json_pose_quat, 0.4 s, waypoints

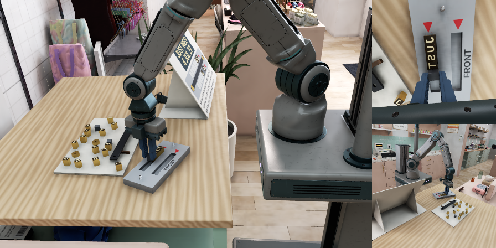R 493 87 50, 0 1 -100, -93 36 0, 17. Base. Camera 253 916 629, 13 -86 -49, -99 -11 -6
{"arm": {"position": [0.493, 0.087, 0.050], "rotation": [0.003, -0.564, 0.826, 0.002], "gripper": 0.017}, "base": [0.000, 0.000, 0.000]}

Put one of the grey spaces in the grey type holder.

{"arm": {"position": [0.493, 0.086, 0.040], "rotation": [0.002, -0.570, 0.822, 0.002], "gripper": 0.010}}
